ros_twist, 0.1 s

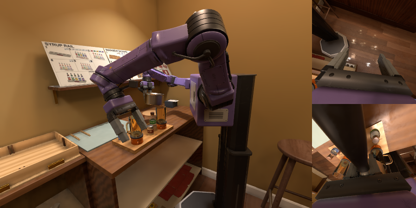R 432 -168 231, -3 25 -97, -71 -68 -15, 29. L 372 403 235, -51 22 -83, 40 92 0, 88. Base. Camera 241 820 428, 13 -96 -23, -99 -12 -4

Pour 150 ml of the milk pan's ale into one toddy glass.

right_twist: {linear: {x: 0.003, y: 0.079, z: -0.017}, angular: {x: 0.01, y: 0.04, z: 0.17}}
right_gripper: {position: 0.000}
left_twist: {linear: {x: 0.000, y: 0.000, z: 0.000}, angular: {x: 0.00, y: 0.00, z: 0.00}}
left_gripper: {position: 0.088}
cmd_vel: {linear: {x: 0.000, y: 0.000}, angular: {z: 0.00}}
